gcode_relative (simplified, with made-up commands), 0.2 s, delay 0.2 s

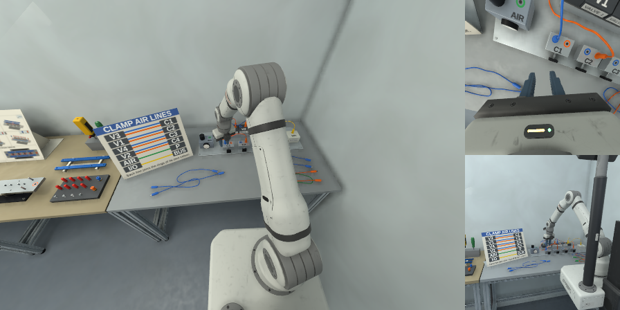R 627 170 130, 15 4 -99, 45 -89 4, 29. Base. Camera 1 147 755, 65 -3 -76, -4 -100 0

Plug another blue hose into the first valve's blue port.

G91 G1 X-12.9 Y12.4 Z-6.0 A-3.2 B5.6 C4.2 S29.2
